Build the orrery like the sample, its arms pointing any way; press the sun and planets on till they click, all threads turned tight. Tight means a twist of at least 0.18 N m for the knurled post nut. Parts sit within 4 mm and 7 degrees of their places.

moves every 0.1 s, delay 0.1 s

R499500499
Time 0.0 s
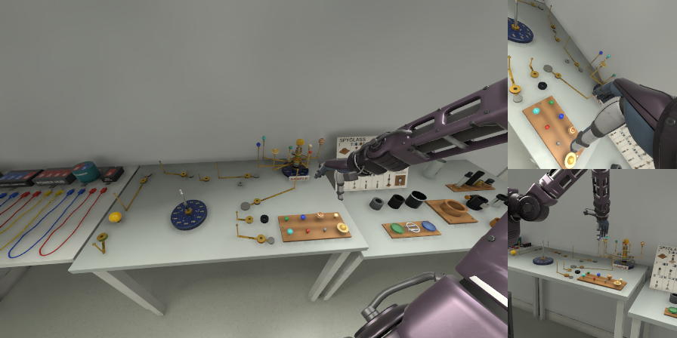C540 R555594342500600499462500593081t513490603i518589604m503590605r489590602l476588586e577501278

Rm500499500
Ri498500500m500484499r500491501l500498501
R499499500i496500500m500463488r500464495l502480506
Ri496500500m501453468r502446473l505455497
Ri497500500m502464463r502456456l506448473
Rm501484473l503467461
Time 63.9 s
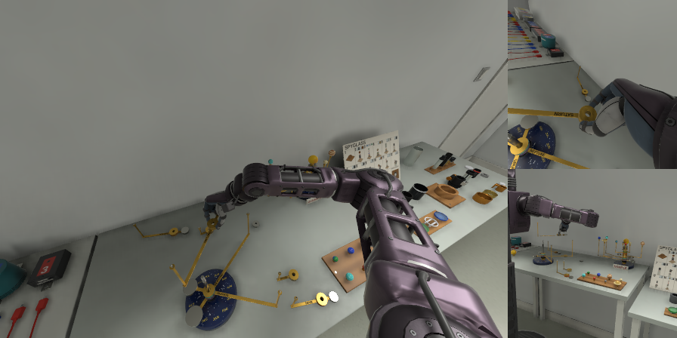C540 R469606316480593469416500555016t512518604i512557605m505538552r492535547l482535543e565572317

R495479449500480500500e492488506
R495482450500480500500
R496489454499480500500
R496497461499480500500
R497512472499481500500
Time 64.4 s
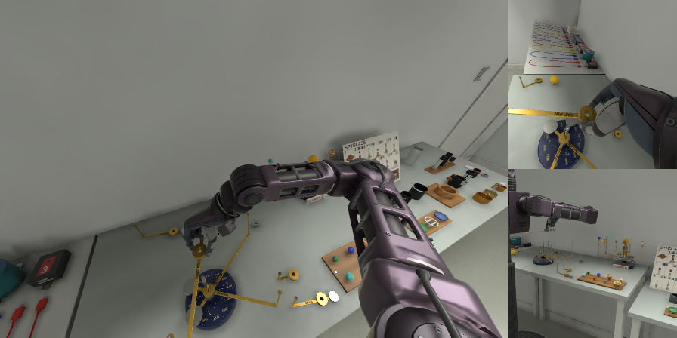C540 R467599294491593464403500524016t512518604i512557605m505538552r492535547l482535543e559568320

R497529485500483500500
R498536494500487500500
R499530499500493500500
R500518499
R500508499
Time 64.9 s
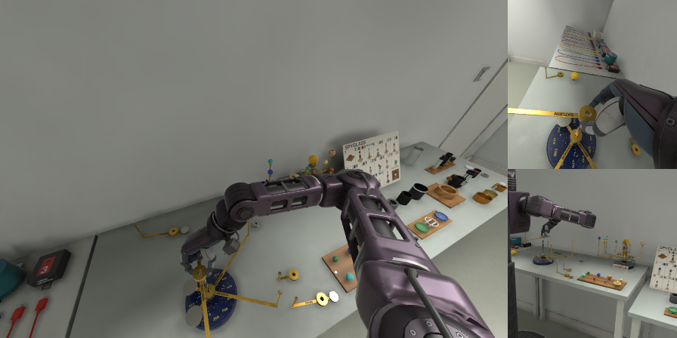C540 R467612290498593463400500505016t512518604i512557605m505538552r492535547l482535543e557576319

hold
hold
hold
R499503500
R498506500
R498507500
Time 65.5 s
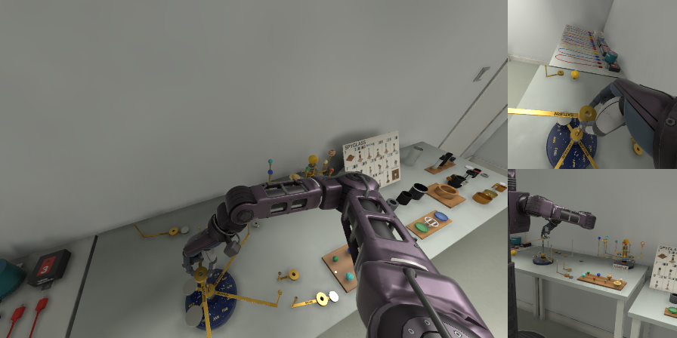C540 R467614290498593463400500506016t512518604i512557605m505538552r492535547l482535543e557577319

R499506500
R499509499
R500513499
R500520499
R499526499
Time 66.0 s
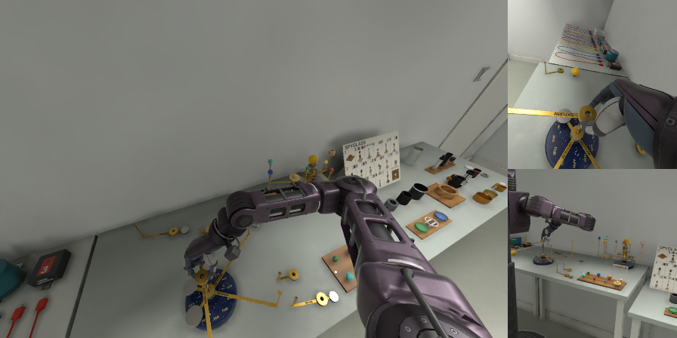C540 R467620290498593463400500505016t512518604i512557605m505538552r492535547l482535543e557580318

R499531499e500513495
R499534499e500513495
R499533499
R499529499
R499522499
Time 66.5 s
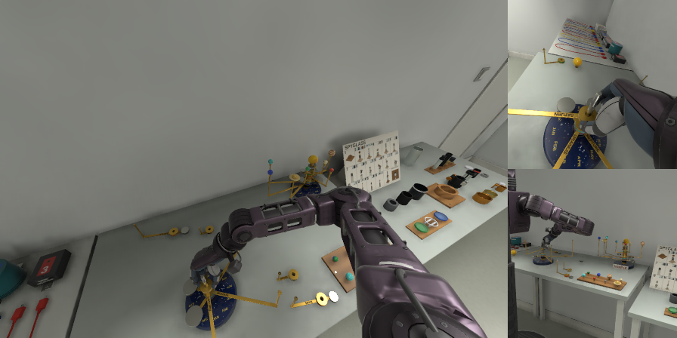C540 R467635290498593462400500505017t513518604i512557605m505538552r492535547l482535543e557587315

R499515499
R499508500
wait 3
Rt500509498i501492498
Rt500501500i500499500
Rt500498500i500502500
Rt500496500i500504500
Rt500490500i500512500m500499502r500500501l500500501
